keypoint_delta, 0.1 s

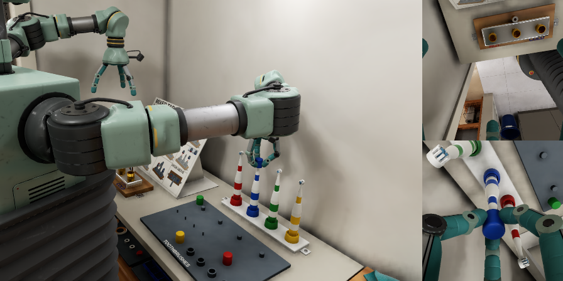R 175 396 933, -2 100 3, -92 -2 40, 16, tips 0 -15 144, 14 8 145, -15 8 145. L -332 255 1212, 0 100 0, 85 0 -52, 142, tips 0 82 147, 71 -41 147, -71 -41 147. Base. Camera 593, 2 34 94, 100 -7 0

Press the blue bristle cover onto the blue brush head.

R500519499515500492483499506t500532477i460477461m540477461 L499500500501500500501500500 B500500500
